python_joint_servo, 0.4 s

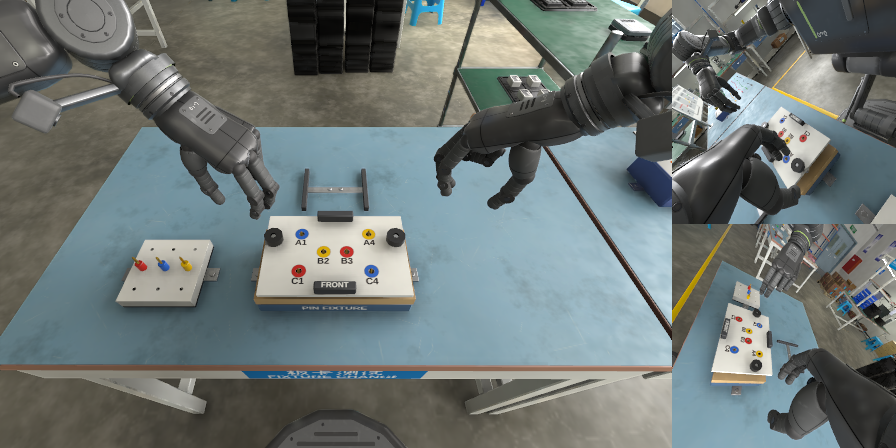R joints 105 64 -75 119 105 -69 -3, 420 -180 992, -1 0 -100, 50 87 0, 45, tips 15 17 124, 24 76 125, 7 77 125, -10 40 66, -22 39 60. L joints 115 49 -96 103 133 -74 -58, 419 134 974, 0 0 -100, 31 95 0, 44, tips 15 -17 124, 24 -76 125, 7 -77 125, -10 -40 66, -22 -39 60. Torso joints 201. Base. Head 0 44. Camera 142 -1 1278, 62 0 -79, 0 -100 0
right.servo_j([1.825, 1.122, -1.318, 2.078, 1.838, -1.211, -0.057])
right.gripper.move(0.045)
right.move_thumb(0.015, 0.017, 0.124)
right.move_index(0.024, 0.076, 0.125)
right.move_middle(0.007, 0.077, 0.125)
right.move_ring(-0.010, 0.040, 0.066)
right.move_little(-0.022, 0.039, 0.060)
left.servo_j([2.010, 0.863, -1.675, 1.790, 2.330, -1.284, -1.018])
left.gripper.move(0.044)
left.move_thumb(0.015, -0.017, 0.124)
left.move_index(0.024, -0.076, 0.125)
left.move_middle(0.007, -0.077, 0.125)
left.move_ring(-0.010, -0.040, 0.066)
left.move_little(-0.022, -0.039, 0.060)
torso.move(0.201)
base.move(0.000, 0.000, 0.000)
head.move(0.000, 0.769)

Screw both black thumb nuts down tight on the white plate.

right.servo_j([1.822, 1.122, -1.320, 2.077, 1.836, -1.209, -0.059])
right.move_middle(0.007, 0.078, 0.125)
right.move_little(-0.021, 0.039, 0.060)
left.servo_j([2.031, 0.956, -1.656, 1.753, 2.359, -1.403, -1.087])
left.move_thumb(0.016, -0.018, 0.124)
left.move_index(0.023, -0.076, 0.126)
torso.move(0.202)
